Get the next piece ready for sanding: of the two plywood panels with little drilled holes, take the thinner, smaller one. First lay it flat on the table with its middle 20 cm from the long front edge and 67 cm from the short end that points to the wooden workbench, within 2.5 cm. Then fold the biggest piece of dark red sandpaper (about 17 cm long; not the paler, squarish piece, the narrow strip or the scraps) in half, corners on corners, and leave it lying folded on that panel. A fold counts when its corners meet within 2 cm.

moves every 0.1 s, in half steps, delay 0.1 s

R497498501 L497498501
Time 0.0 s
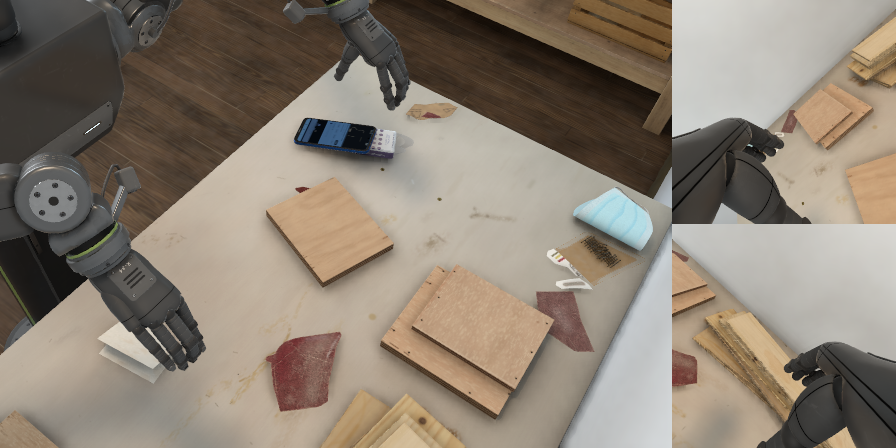C552 R460669348500600500581500442081t513490603i518589604m503590605r489590602l476588586e368625339 L521667450500600500419500558081t513510603i518411604m503410605r489410602l476412586e473626533

L499498502
L510496508496498499500
L527492518489494494500e498512512
L549488535480490491500e491522526
L569486550473484486500e486532538
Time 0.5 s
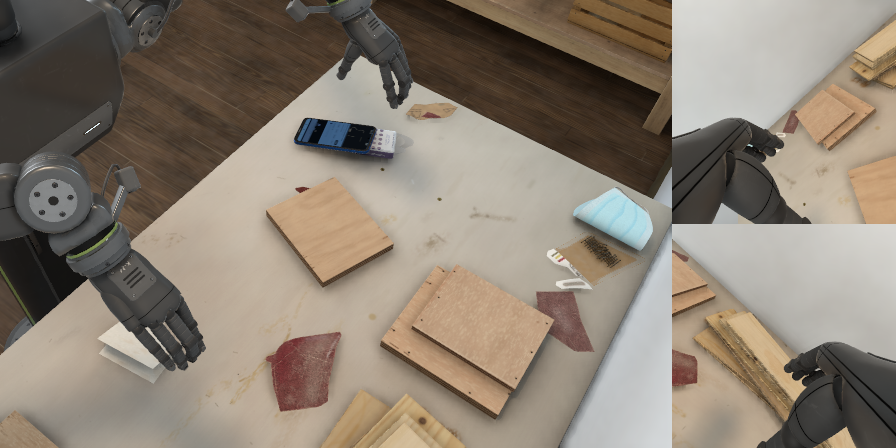C552 R460669348500600500581500442081t513490603i518589604m503590605r489590602l476588586e368625339 L523667451501600498418502557081t513510603i518411604m503410605r489410602l476412586e473627534

L588488568466482483500e486546546
L602492582461478479500e486558550
L615504594456478476500e487574553
L619518600455478471500e493590549
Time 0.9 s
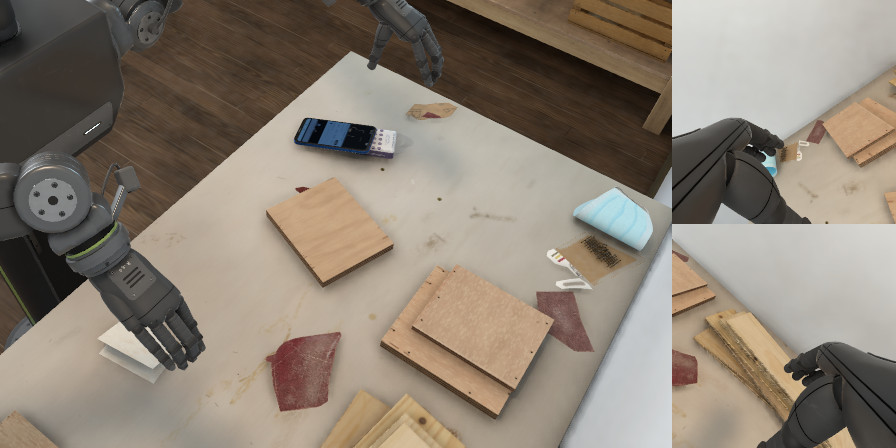C552 R460669348500600500581500442081t513490603i518589604m503590605r489590602l476588586e368625339 L537665460510598480414518547081t513510603i518411604m503410605r489410602l476412586e470634542

L619538596456480469500e500602540
L613560581458484468500e509616529
R498500499 L604582554461488467500e521620512
L591602520467494469500
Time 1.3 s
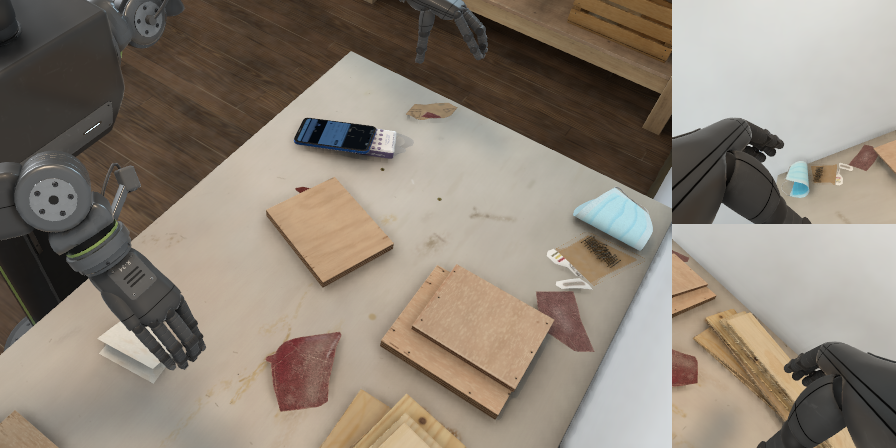C552 R460669348500600500581500442081t513490603i518589604m503590605r489590602l476588586e368625339 L558669475527586458414542530081t513510603i518411604m503410605r489410602l476412586e470650549

Re502498501 L574618482474502472500e544612473
L558628446484510475500e552606455
Re504498501 L538628412490518475500e558590440
L519622383498526476500e558572427
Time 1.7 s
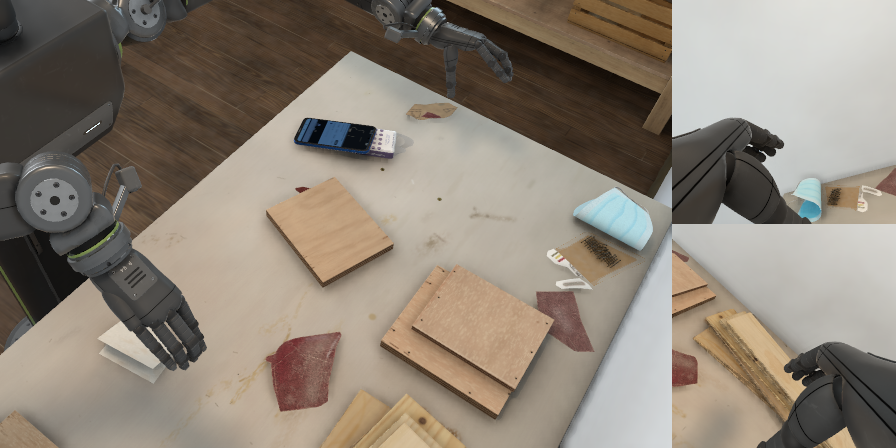C552 R460669348500600500581500442081t513490603i518589604m503590605r489590602l476588586e368625339 L573687474540572444422559520081t513510603i518411604m503410605r489410602l476412586e476669547

L501608367504532476500
L485592359509538476500
L472574360511542474500
L463560368513544475500e551508418
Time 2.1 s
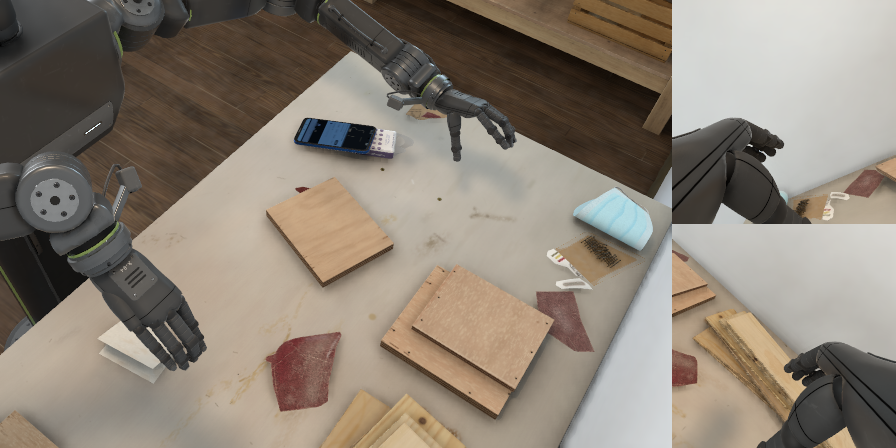C552 R460669348500600500581500442081t513490603i518589604m503590605r489590602l476588586e368625339 L575705457540567438433568530081t513510603i518411604m503410605r489410602l476412586e485679534

L458546381517544476500e544496425
L458534398516540478500e538490431
L461524418516536480500e530486441
L467516437515530482500e524484451
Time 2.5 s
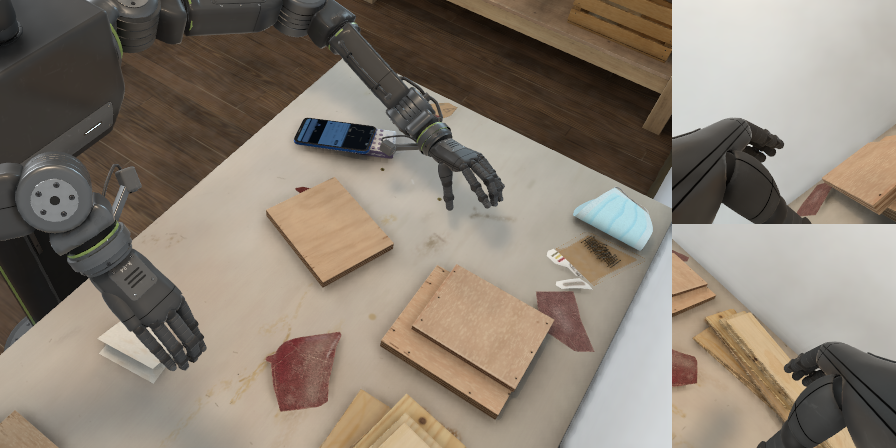C552 R460669348500600500581500442081t513490603i518589604m503590605r489590602l476588586e368625339 L568716433533567433456573552081t513510603i518411604m503410605r489410602l476412586e493680522

L473510456512524485500e517484464
L482506472510516491500
L490502488
hold
